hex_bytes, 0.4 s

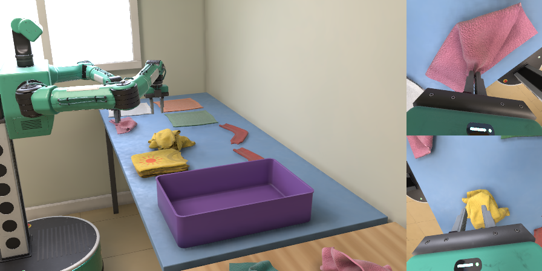R -231 586 1971, 0 100 0, 95 0 32, 35. L -479 713 2222, -1 100 0, -59 0 -81, 4. Base. Camera 740, -1 34 94, 100 2 0

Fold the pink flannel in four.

800800800800800800AE590182E63780B8125F1FFF800800800
